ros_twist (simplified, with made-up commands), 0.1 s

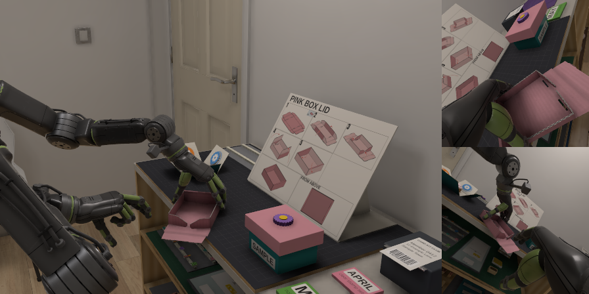R 348 -68 856, 55 1 -83, 83 0 55, 84, tips 15 -1 125, 24 98 126, 6 98 125, -10 40 65, -21 39 59. L 561 10 835, 0 0 -100, -77 64 0, 96, tips 14 19 120, 21 -112 122, 4 -107 125, -13 -107 121, -28 -105 102. Base. Camera 118 -986 1362, 43 84 -32, 89 -46 0

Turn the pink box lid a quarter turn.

right_twist: {linear: {x: 0.000, y: 0.000, z: 0.000}, angular: {x: 0.00, y: 0.00, z: 0.00}}
right_gripper: {position: 0.087}
right_thumb: {thumb_x: 0.000, thumb_y: -0.054, thumb_z: -0.011}
right_index: {index_x: 0.000, index_y: 0.021, index_z: -0.010}
right_middle: {middle_x: 0.000, middle_y: 0.024, middle_z: -0.001}
right_ring: {ring_x: 0.000, ring_y: 0.000, ring_z: 0.019}
right_little: {little_x: -0.001, little_y: -0.001, little_z: 0.026}
left_twist: {linear: {x: 0.018, y: -0.021, z: 0.003}, angular: {x: 0.01, y: 0.01, z: -1.18}}
left_gripper: {position: 0.096}
left_thumb: {thumb_x: 0.000, thumb_y: 0.000, thumb_z: 0.000}
left_index: {index_x: 0.000, index_y: 0.000, index_z: 0.000}
left_middle: {middle_x: 0.000, middle_y: 0.000, middle_z: 0.000}
left_ring: {ring_x: 0.000, ring_y: 0.000, ring_z: 0.000}
left_little: {little_x: 0.000, little_y: 0.000, little_z: 0.000}
cmd_vel: {linear: {x: 0.000, y: 0.000}, angular: {z: 0.00}}
